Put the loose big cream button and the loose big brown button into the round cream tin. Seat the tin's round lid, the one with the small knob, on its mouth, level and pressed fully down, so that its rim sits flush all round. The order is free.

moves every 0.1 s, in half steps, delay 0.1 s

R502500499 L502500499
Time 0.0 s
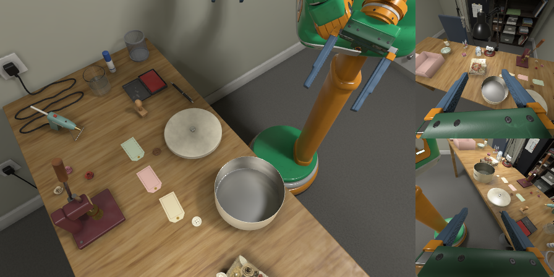C559 R510638462501559419401490491080e553625525 L550599330450554432417493555080e540559401

R502504499 L502504499
R502512499e500512500 L503514501e500514500
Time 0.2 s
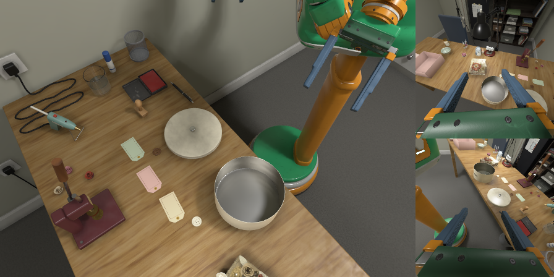C559 R510638462501559419401490491080e553625525 L550599330450554432417493555080e540559401

R503524501e500526500 L503526501e500528500
R503536501e500538500 L502536499e500538500
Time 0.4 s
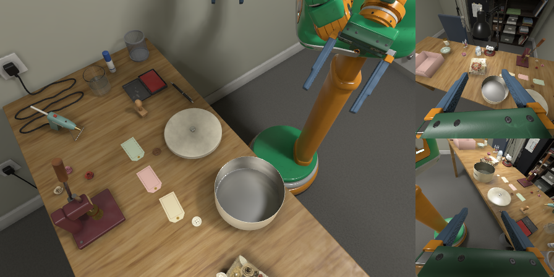C559 R510640462501559419401490491080e553626525 L550601330450554432417493555080e540560401

R502548499e502544499 L502546499e499540498
R502550499e502544499 L502550499e499540498
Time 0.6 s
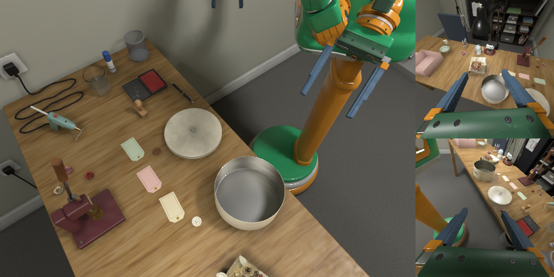C559 R510645462501559419401490491080e553630525 L550606330450554432417493555080e540564401

R502544499e500542500 L502544499e500540500
R502538499e500540500 L504540500e500540500
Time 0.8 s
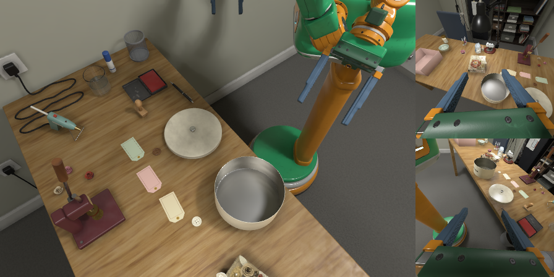C559 R510650462501559419401490491080e553635525 L550611330450554432417493555080e540569400

R502538499e500540500 L504540500e500540500
R503538501e500538500 L502538499e498542501
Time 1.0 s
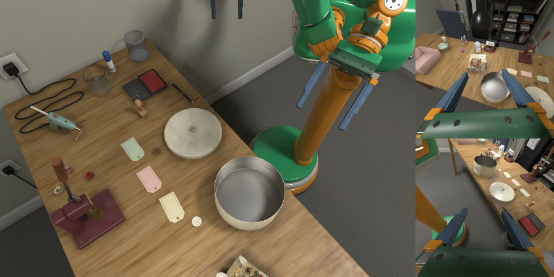C559 R510655462501559419401490491080e553639525 L550616330450554432417493555080e540573400

R503538501e500540500 L502538499e498542501
R502540499e500540500 L502540499e498542501
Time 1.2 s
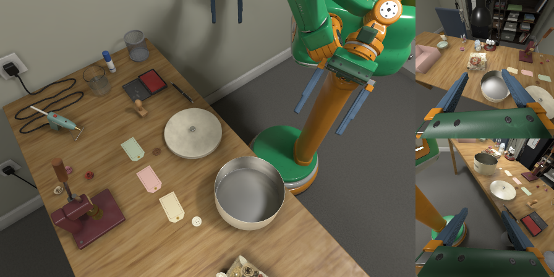C559 R510659462501559419401490491080e553644525 L550620330450554432417493555080e540577400

R502540499e499540498 L502540499e498542501
R502540499e500540500 L503542501e498542501
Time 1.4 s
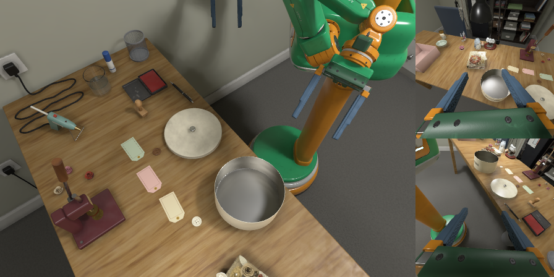C559 R510663462501559419401490491080e553648525 L550624330450554432417493555080e540582400

R502542499e500542500 L503542501e500542500
R502540499e499542498 L502540499e500542500
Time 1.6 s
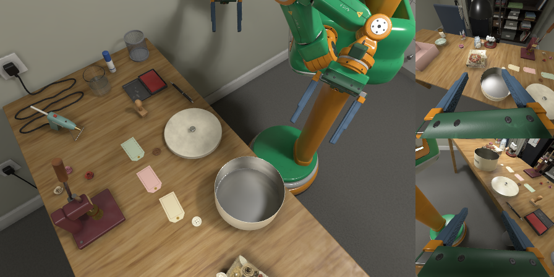C559 R510668462501559419401490491080e553652525 L550629330450554432417493555080e540586400

R502538499e499540498 L502540499e500542500
R502538499e498538501 L502538499e499542503
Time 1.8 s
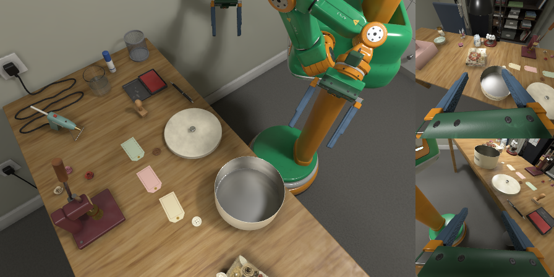C559 R510672462501559419401490491080e553657525 L550633330450554432417493555080e540591400

R503530501e497536499 L502530499e499542503
R501518502e496526500 L503518501e499532503
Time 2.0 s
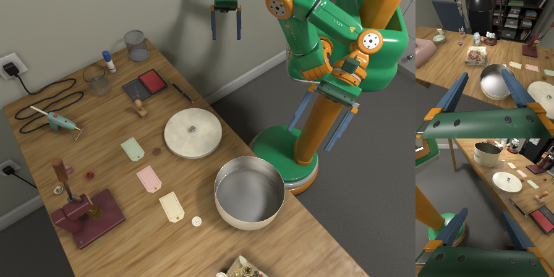C559 R510677462501559419401490491080e553661525 L550637330450554432417493555080e540595400

L503508501
hold
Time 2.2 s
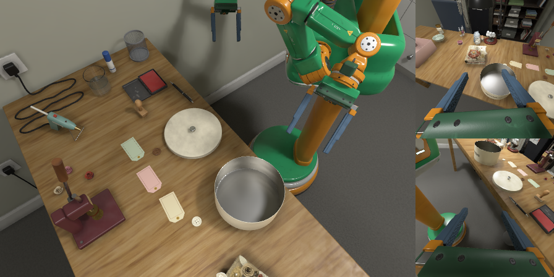C559 R510678462501559419401490491080e553664525 L550639330450554432417493555080e540599401

hold
R504502498
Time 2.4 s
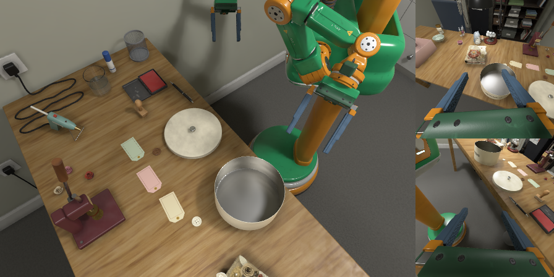C559 R510678462501559419401490491080e553664525 L550639330450554432417493555080e540599401

hold
hold
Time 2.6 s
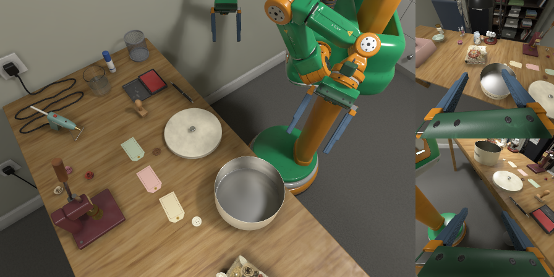C559 R510678462501559419401490491080e553665525 L550639330450554432417493555080e540599401

L504502498
L505502498500500496500
L507504497500498491500
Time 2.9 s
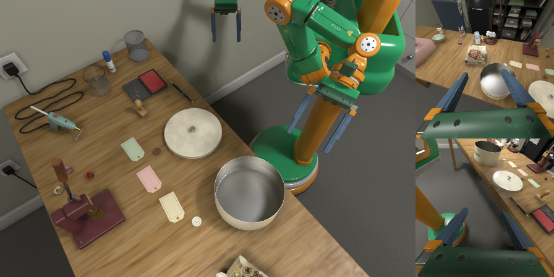C559 R510678462501559419401490491080e553665525 L550639330450554432417493555080e540599401

L509506496501496487500
L513506494502496484500
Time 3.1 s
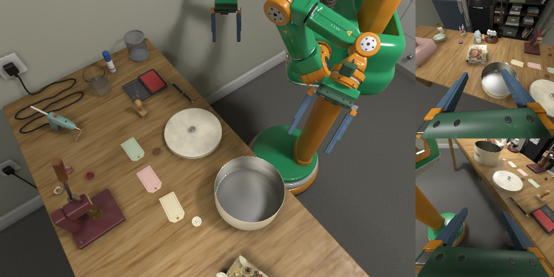C559 R510678462501559419401490491080e553665525 L550639330453556432416496555080e539600401

L516506493502496479500
L520506491500494476500
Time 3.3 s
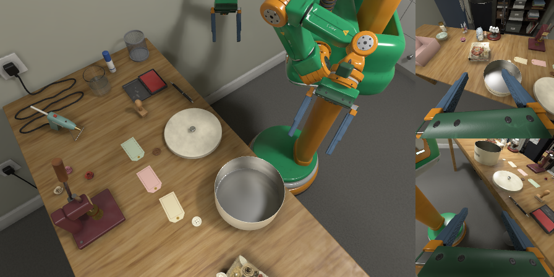C559 R510678462501559419401490491080e553665525 L551640329457559432416501553080e538601400

L525506491500492471500e468526492
L528504490501492467500e465530489
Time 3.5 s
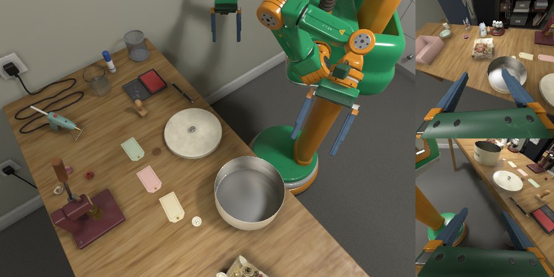C559 R510678462501559419401490491080e553665525 L553641328464563431415508552080e535603400

L530500489499490463500e463534490
L534496487497488460500e461538491
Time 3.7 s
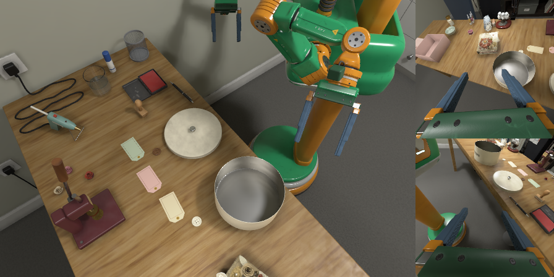C559 R510678462501559419401490491080e553665525 L556641327475567430415519549080e532606399

L536492486498488455500e463542490
L538484487498488451500e464548488
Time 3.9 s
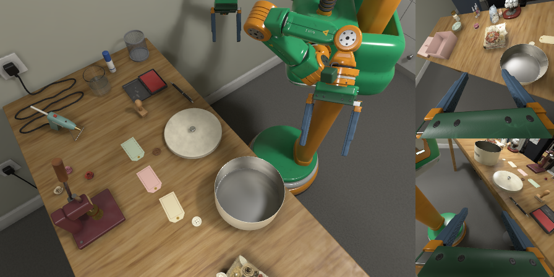C559 R510678462501559419401490491080e553665525 L559641326488570429417532545080e527610397

L536476488495486450500e464556488
L535468489494484446500e465562485
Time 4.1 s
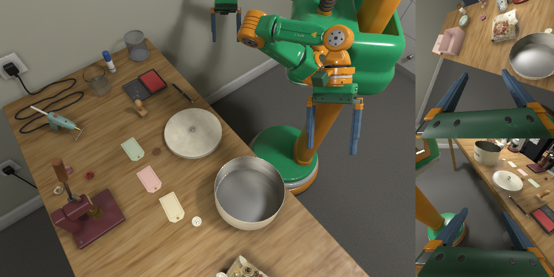C559 R510678462501559419401490491080e553665525 L563639325505570429422548541080e523615396

L532458488491484440500e469566483
L526446489489484437500e472572482
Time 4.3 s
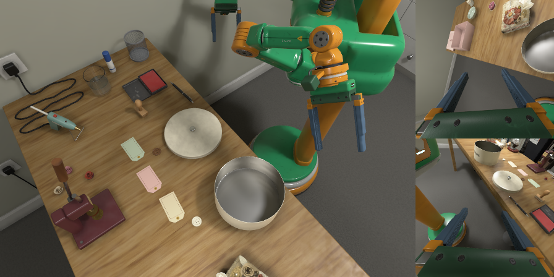C559 R510678462501559419401490491080e553665525 L567636323524566428432564536080e520622394

L518436492489482435500e477576482
L508428494485482432500e484578479
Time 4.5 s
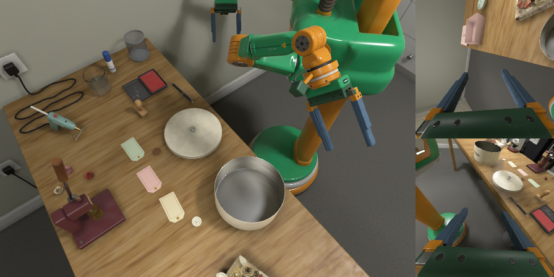C559 R510678462501559419401490491080e553665525 L569632322538558428443576531080e517629392

L494422496484484429500e489588476
L475418498481484427500e498590475
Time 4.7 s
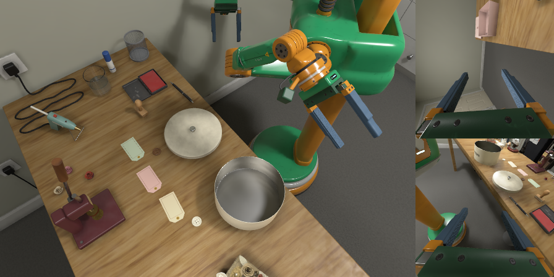C559 R510678462501559419401490491080e553665525 L570622322560538430468592522080e515637390

L456416500479486424500e508590468
L437418502478486420500
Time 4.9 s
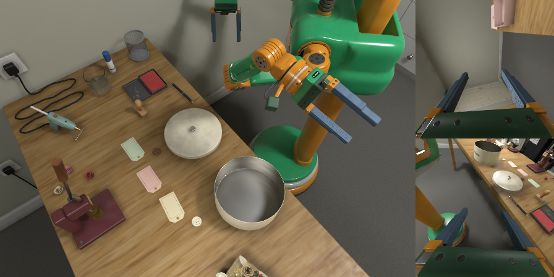C559 R510678462501559419401490491080e553665525 L567613321572515433493599515080e514647386

L417424504477488418500
L394436508475490415500
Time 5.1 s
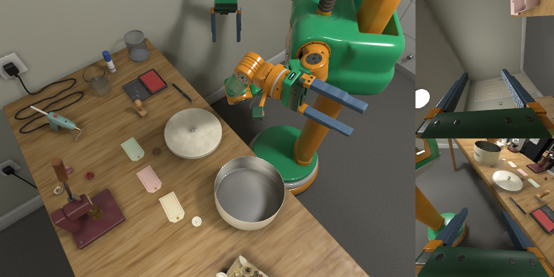C559 R510678462501559419401490491080e553665525 L560605321576487437523597507080e516657383

L375452509476490412500
L357474509475492410500
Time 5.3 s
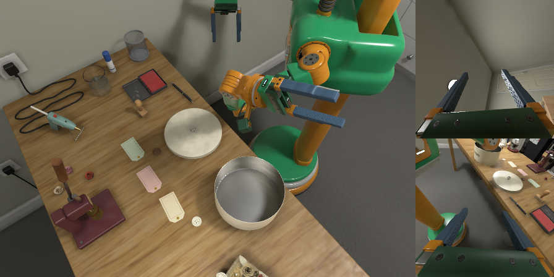C559 R510678462501559419401490491080e553665525 L552599322573465441545589503080e520666379

L345502505475494408500
L337532502476494406500e573558452
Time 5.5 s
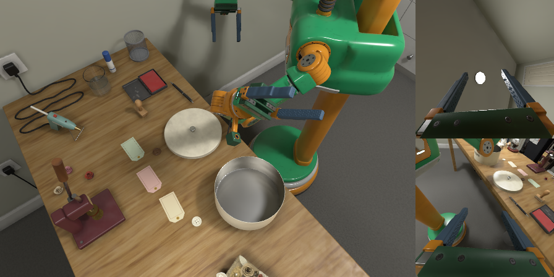C559 R510678462501559419401490491080e553665525 L533595323553431450578562497080e525674375

L335562499477494403500e579548452
L315578523470486388500e577532453
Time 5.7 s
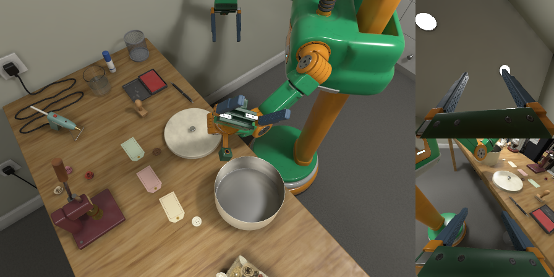C559 R510678462501559419401490491080e553665525 L515598323526413458595530495080e533680370

L277574588450470371500
L266578634438478374500
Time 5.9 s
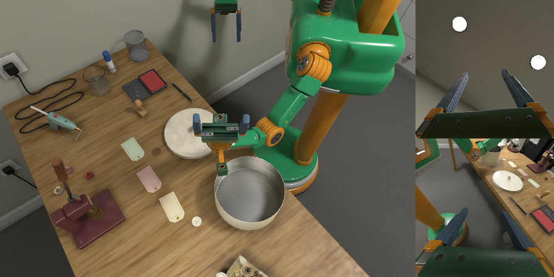C559 R510678462501559419401490491080e553665525 L495607324490406468599490499080e542684365

L293602629451494388500e501492488
L332630599468494398500e495496498
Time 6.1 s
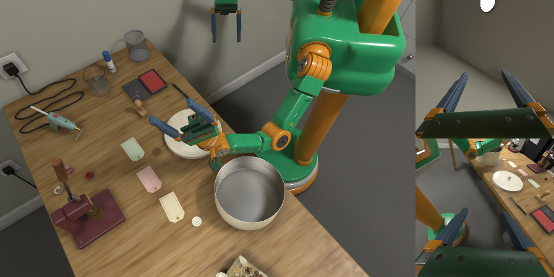C559 R510678462501559419401490491080e553665525 L469615338448415486583447515080e545684362

L373644559476484406500e494494496
L413646526474472413500e495490493
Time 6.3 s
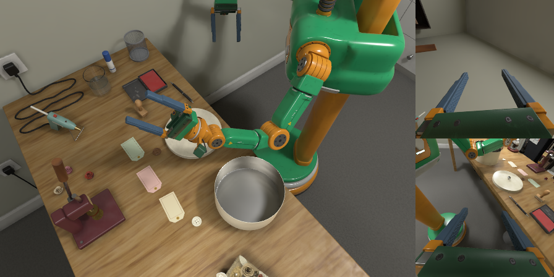C559 R510678462501559419401490491080e553665525 L449630348421439493558422524080e543684363

L452634491475458424500e493488494
L487610462476448436500e492488492
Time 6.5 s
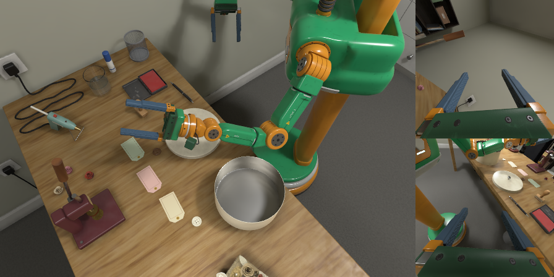C559 R510678462501559419401490491080e553665525 L439647352406467489527411536080e543683363

L519580444478440451500e489490494
L544550432500436470500e486490502
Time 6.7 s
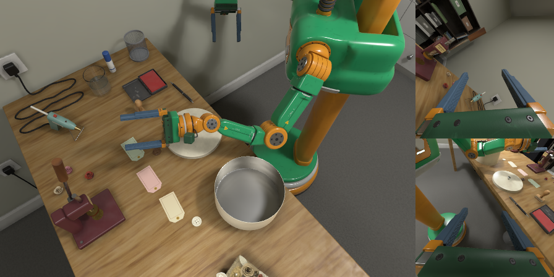C559 R510678462501559419401490491080e553665525 L437660348405489472496412547080e542683363

L551534433548442500500e481492511
L535542451594456528500e478494514
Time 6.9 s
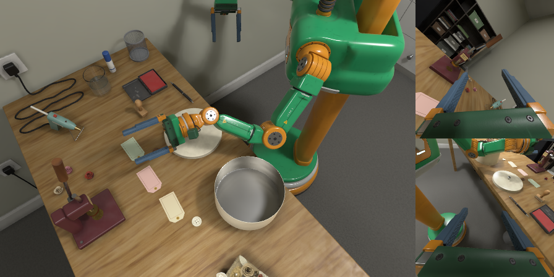C559 R510678462501559419401490491080e553665525 L441666340413500450474415545080e541682363

L516558473618470544500e478494514
L505568491626474547500e483494512
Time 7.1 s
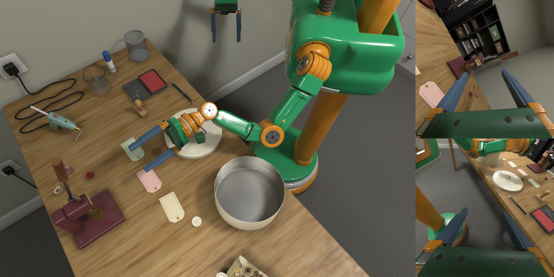C559 R510678462501559419401490491080e553665525 L446671334423510437479403511080e539681364

L501572506627472544500e483492510
L489568535613478529500e477486508
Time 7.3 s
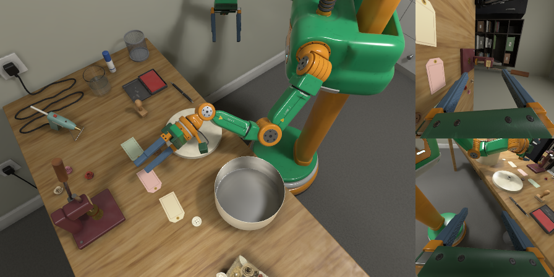C559 R510678462501559419401490491080e553665525 L446678333426525438498407464080e538681365

L473540573552512490500e471472504
L467510589484550459500e471464498
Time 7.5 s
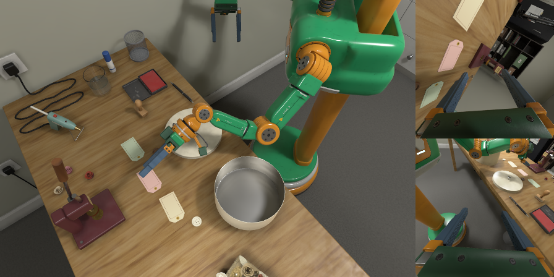C559 R510678462501559419401490491080e553665525 L445686336427542445514432428080e536680366

L474498579450566452500
L482496567440568454500
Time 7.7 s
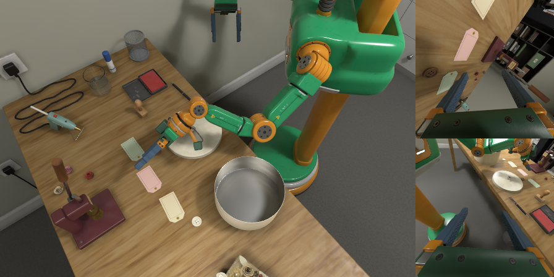C559 R510678462501559419401490491080e553665525 L442688343426550454500432426080e533676366

L490498557440566459500
L495500548443564460500
